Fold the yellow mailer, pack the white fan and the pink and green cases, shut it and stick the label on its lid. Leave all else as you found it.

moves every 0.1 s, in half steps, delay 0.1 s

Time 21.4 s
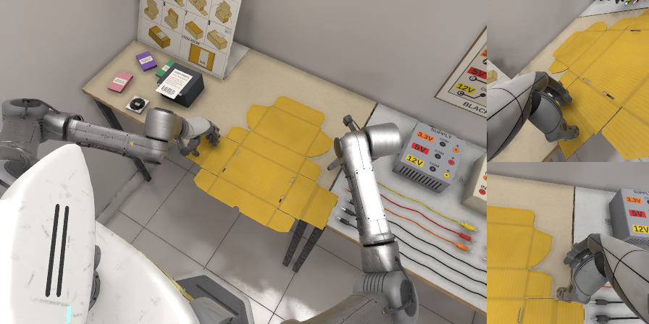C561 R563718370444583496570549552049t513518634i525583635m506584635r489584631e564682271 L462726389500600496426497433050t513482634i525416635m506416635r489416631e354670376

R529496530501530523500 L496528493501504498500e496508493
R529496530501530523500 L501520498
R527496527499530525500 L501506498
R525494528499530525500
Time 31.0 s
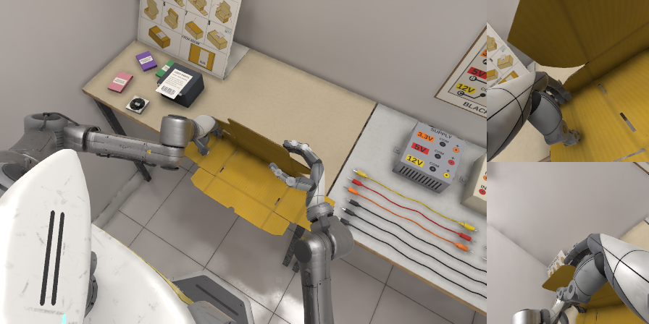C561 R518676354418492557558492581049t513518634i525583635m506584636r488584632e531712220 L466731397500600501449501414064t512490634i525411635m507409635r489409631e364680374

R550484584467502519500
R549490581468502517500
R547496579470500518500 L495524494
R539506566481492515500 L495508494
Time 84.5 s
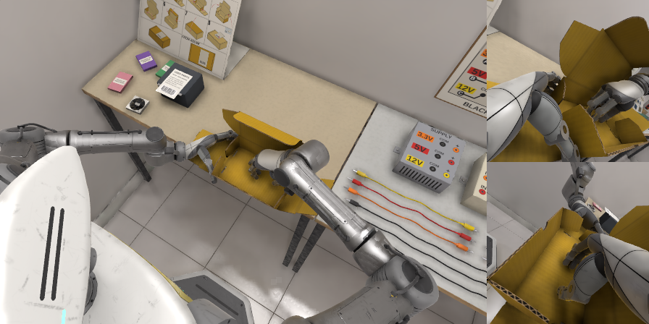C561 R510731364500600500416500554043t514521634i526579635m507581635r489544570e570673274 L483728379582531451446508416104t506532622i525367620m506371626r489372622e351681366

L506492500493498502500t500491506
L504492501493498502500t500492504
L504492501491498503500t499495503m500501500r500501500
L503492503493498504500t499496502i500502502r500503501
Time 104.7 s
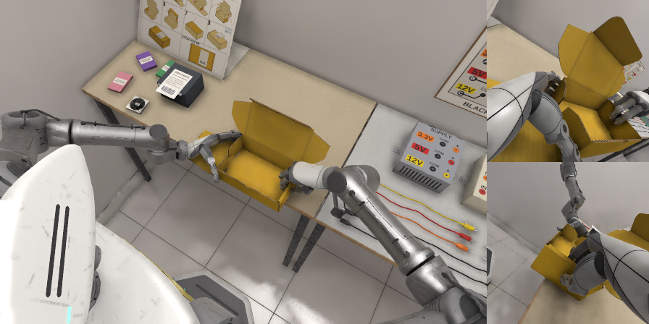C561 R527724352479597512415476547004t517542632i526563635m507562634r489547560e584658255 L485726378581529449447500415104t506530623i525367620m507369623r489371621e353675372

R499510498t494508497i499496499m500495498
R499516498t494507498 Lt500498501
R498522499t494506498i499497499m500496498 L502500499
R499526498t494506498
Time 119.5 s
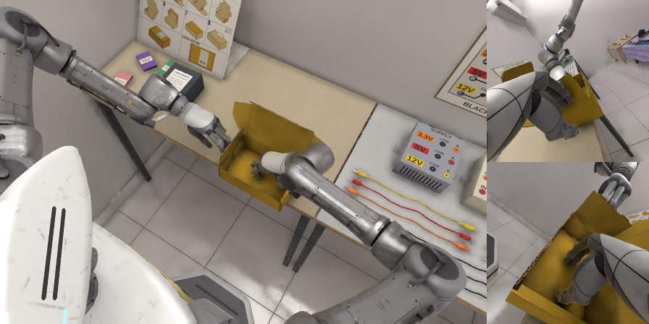C561 R512731362500600501415499553055t513515634i526586635m507587635r489543571e576660276 L473712383536591480420541545044t514480634i526419635m507420635r489456571e372620397

L543488484504504507500
Rm499500500 L542506477503502505500
L540516477503500505500
Ri501500500 L530526482503500505500
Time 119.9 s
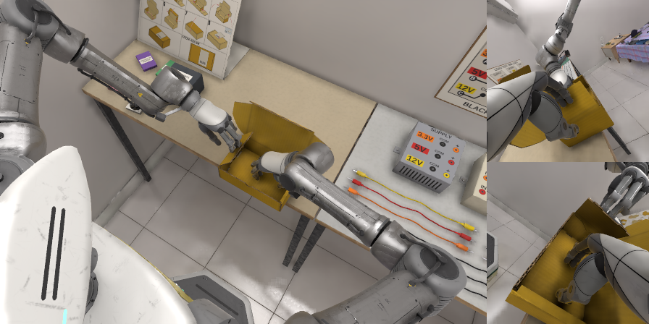C561 R512731362500600501415500553055t513515635i525586635m507587636r489543571e576660276 L481708381531593482420536548044t514480634i526421635m507418635r489456571e381616399

Rt500503500 L518536489505500506500i500497501
L511540493509500513500i500496501
L511536493513500521500
L512528493517500526500m500502500
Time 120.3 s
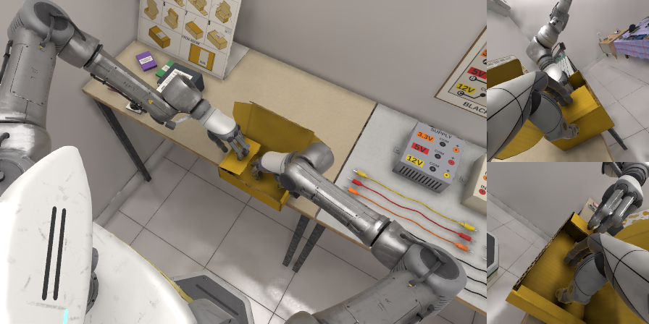C561 R512731362500600501415500553055t513515634i525587635m506587635r489543571e576660276 L485715378525596485418530550046t514480634i525419636m507416635r489456571e387619400

Rm501500500 L511520493519500529500i500501500
Rt500502499 L508514494518500530500
L507510496518500530500m500501501
L507510496518500530500
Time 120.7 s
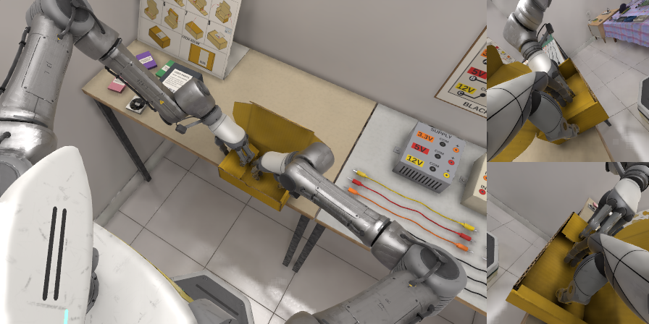C561 R512731362500600501416500554055t513516634i526587635m507587635r489543571e576660276 L486720377506600496415507552045t514480634i526418636m507418635r489456571e402611400

L506510495518500530500
Rt500502501 L502508499514500523500
hold
hold
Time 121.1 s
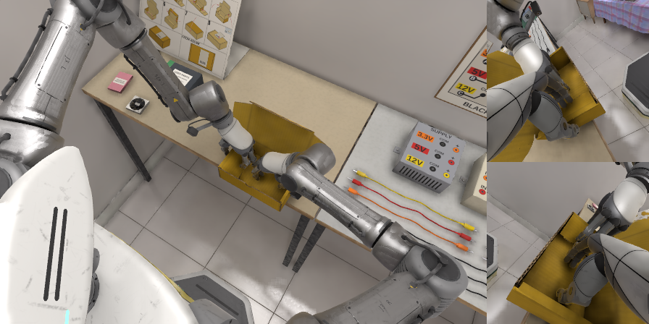C561 R513731362499600501416499554054t513517633i526588635m507585635r489543571e577660275 L486722377487599508415485551044t514480634i526419636m507420636r489456571e420599396

Rt500499501i500497500m500504501
Lm499498499
Rt500499501i500497500m500506501 Li500502500m499501499
L501506498501502504500t501496500i500505499m500502499
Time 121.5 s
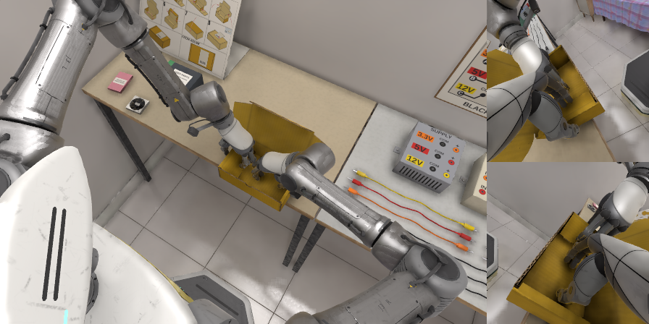C561 R513731362500600501416499554053t513516634i526588635m507583635r489543571e577660275 L486722378487599509415484551044t514480634i526419636m507420636r489456571e421599396

Rm500507500 L498510499503504505500t501495500i500506500m500501500
Rt500498501 L498512501503506505500t501495500i500506500
Rm500508500 L495512503503508505500t501496500i500505500
Rt499497501i499497500 L495512503503508505500t501496500i500499500
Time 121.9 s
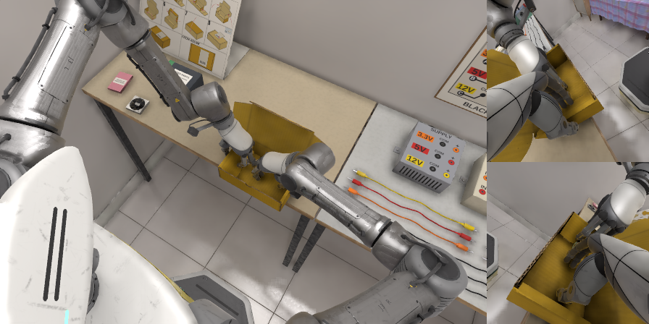C561 R513731362500600501416499554053t513517634i526587635m507585635r489543571e577660276 L486723378486599510417483554035t514475634i526424636m507422636r489456571e422599396

Rm500507500 L495512503503508505500t501496500
Rm500506501 L495512503501508504500t501496500
Rt499497501 L497512503501508504500t501496500
L498512501501506504500t501496500
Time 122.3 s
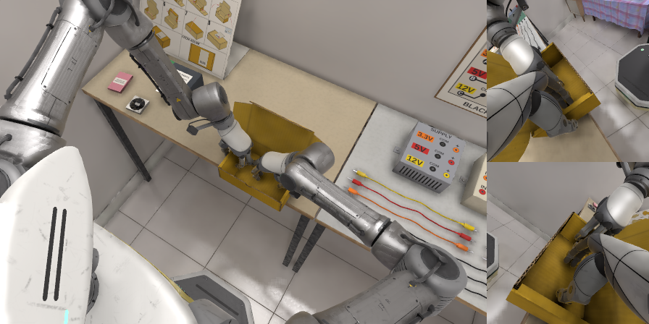C561 R513731362500600501415500553055t513516634i526586635m506587635r489543571e576660276 L484725379485598512421481558031t515470634i526422636m507423635r489456571e425599395

Rt499497501 L498508499t501496500
Ri500499500 L498504499
Rt499496500m501505500 Lt501497500
Ri500501500 Lt500497500
Rt499495500 L500502500t500497500
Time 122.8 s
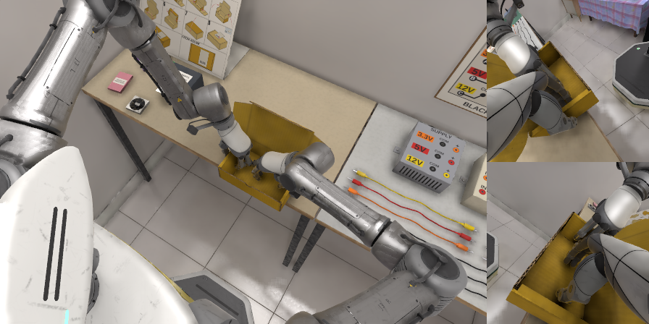C561 R513731362500600501416500554054t513516634i525585635m506588635r489543571e576660276 L484726379484598512422480559026t516465634i526422636m507422635r489456571e427599395

Lt500497500
Ri500502500 L498502499t501497500
Rm501503501 L498504501t500492498i499507499m500505499
Lt502478491i499515496m499513496r500500497
Rt499495501i501503501 Lt504466483i498522494m499520493
Rm501502501 Lt504465481i498522493m499520492r500500497
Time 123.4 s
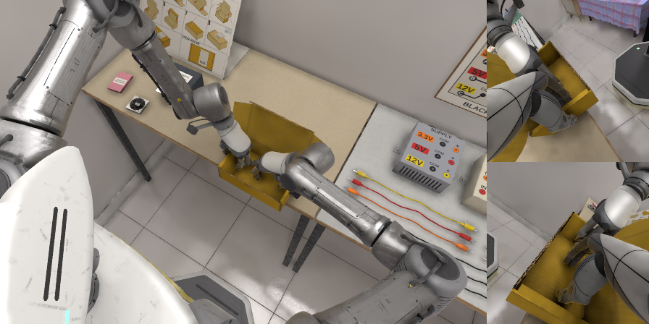C561 R512731362500600501416499554055t513516634i525586635m507588635r489543571e576660276 L484726380484598512422480559022t517461634i526423636m507423635r489456570e427599395

Rt499495500 L498500501495500494500t504465481r500500497
Rt499495500m500501500 L496498501488500484500t504465482i498516495m499513495r500499497
Ri500502500m500501500 L496496501482500478500t504466482i498511497m499507498r500499497
Rm499500500 L496496501480500475500t503466481r500499498
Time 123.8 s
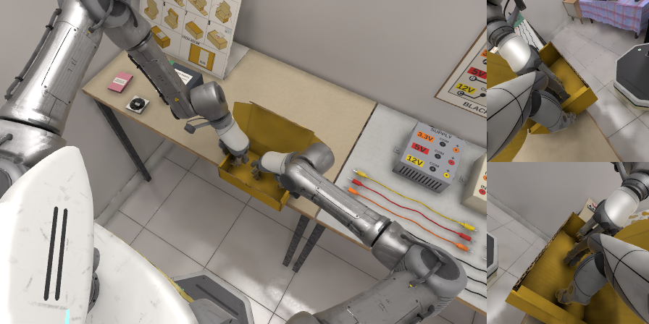C561 R512731362500600501416499553057t513515634i526586636m508589636r489543571e576660276 L483726380488599509421485560004t518457632i525436632m506437631r489455565e421601397

L498494499478500475500t503465481i499511497m500507498r500499498
Ri500504499m500499500 L498492499478500475500t503465481i499512496m500508497r500500498
Rt500497500 L498492501479498473500t503465481i499513496m500509497r500500498
Rm500499500 L498490501479498473500t503465481i498513495m500509496
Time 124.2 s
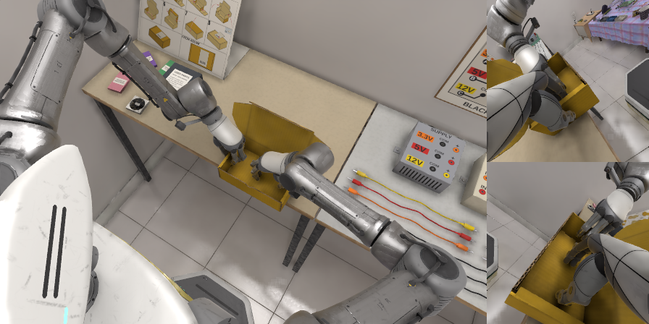C561 R512731362500600501415499553058t512513634i526586635m507589635r489543571e576660276 L482726380505600496421507562004t518455632i525435634m506436633r489452562e406611400

Rt500503500i500497500m500499500 L499490502483498480500t503465481
Rt500509500i500494500m500497500r500500498 L502492501490498491500t502465481
Rt501513499i500493500m500495499r500500497 Lt502465481m499510495
Rt501513499r500500497 Lt502465481
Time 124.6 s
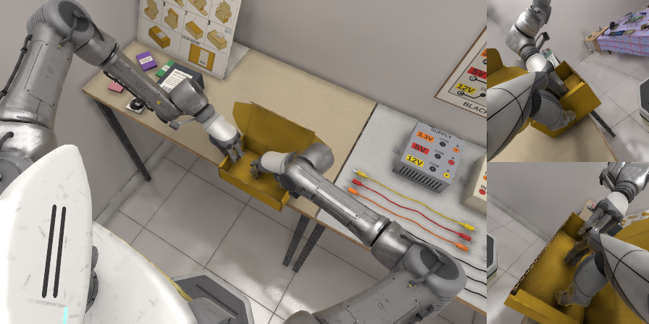C561 R512731362499600501415499553059t512512634i526588635m507588635r489543571e577660275 L482725380519597487423523560004t518455633i525434634m507435634r489452562e397619401

Rt501512499m500497500r500500497 Lt502465480
Rt501511499r500500497 L503494497496498499500t500473486i499510496m500506496r500501498
Rt500508500i499495500m500501501r500500497 L503498497496494499500t499478490i499507498m500503498
Rt500507500i499496500r500501497 L506500495498492499500t498482492i499505498m500501499
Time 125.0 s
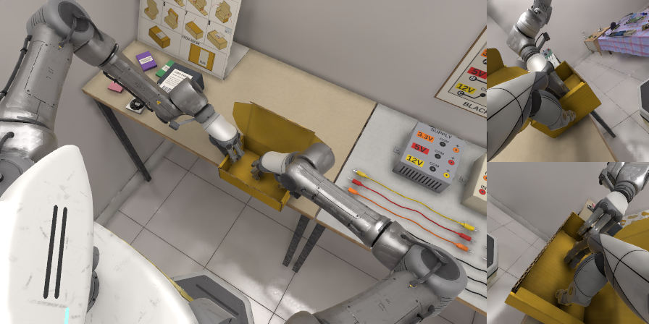C561 R512731362499600501415499553055t513514633i526587635m507583634r489544567e577660275 L482725380519597486423523559004t518455633i525434634m506435634r489452562e396619401

Rt500505500i500498500m500502500 L506500495498492499500t498484493i499503499m500499500
Rt500504500r500501500 L506504495498494499500t497486494i500501499
Rr500500502 L506510495t497487495m500499501
Rt500504501i500500501m500501501r500500503 L504516495t497488495i500499500m500501499
